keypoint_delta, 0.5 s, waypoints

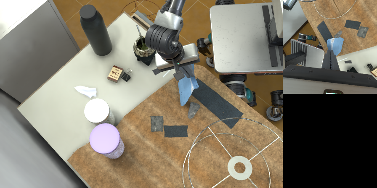R 82 1014 439, 33 94 3, -94 33 -8, 2. Camera 1209, -8 94 34, 100 9 0

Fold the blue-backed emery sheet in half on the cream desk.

R492507499505497502497500501
